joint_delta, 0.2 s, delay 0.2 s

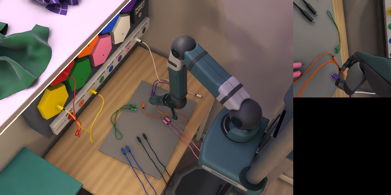R joints 17 68 122 -57 -49, 488 -144 89, 17 -53 -83, 93 35 -3, 2, tips 18 34 107, 18 57 108, 6 44 64. Torso joints 836. Base. Camera 95 681 1493, 27 -48 -83, -86 -51 1

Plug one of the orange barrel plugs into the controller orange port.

R384347612609390498t502520488i504481488m500501499 B500500500
